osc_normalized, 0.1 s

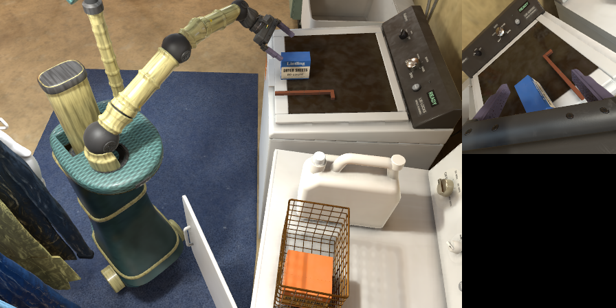R 186 757 1167, 70 45 -56, 37 -89 -26, 110. Camera 1006 -266 2139, -46 41 -79, 67 74 -1

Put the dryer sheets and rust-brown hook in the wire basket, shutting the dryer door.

[-0.046, 0.062, -0.060, -0.064, -0.055, 0.135, -1.00]
